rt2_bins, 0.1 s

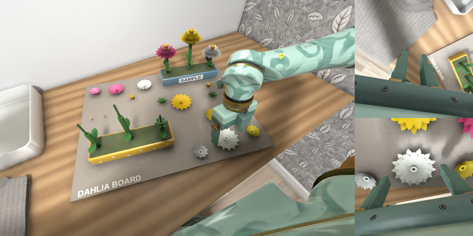R 339 -268 825, -18 -1 -98, 7 -100 0, 92. L 380 343 1031, 0 0 -100, 61 -79 0, 21. Base. Head -24 54. Camera 195 -30 1226, 54 -24 -81, -41 -91 0

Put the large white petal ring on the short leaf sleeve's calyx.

0 128 128 125 128 128 128 50 128 128 128 128 128 128 206 128 128 128 128 128
